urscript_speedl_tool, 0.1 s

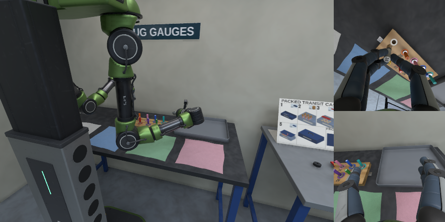R 120 397 925, 19 37 91, 98 0 -20, 126, tips 0 -75 146, 12 74 147, -12 74 147. L -304 422 1197, -4 100 -3, 94 5 34, 2, tips 0 9 144, 12 -11 146, -12 -8 146. Base. Camera 577, 0 38 93, 100 -1 0

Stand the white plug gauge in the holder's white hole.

speedl(in_tool([0.000, 0.000, 0.000, 0.00, 0.00, 0.00]), a=5) # right
rq_move(0) # right
set_thumb([0.000, 0.000, 0.000]) # right
set_index([0.000, 0.000, 0.000]) # right
set_middle([0.000, 0.000, 0.000]) # right
speedl(in_tool([0.002, 0.022, 0.130, 0.00, 0.00, 0.00]), a=5) # left
rq_move(255) # left
set_thumb([0.000, 0.000, 0.000]) # left
set_index([0.000, 0.000, 0.000]) # left
set_middle([0.000, 0.000, 0.000]) # left
set_base([0.000, 0.000, 0.00])
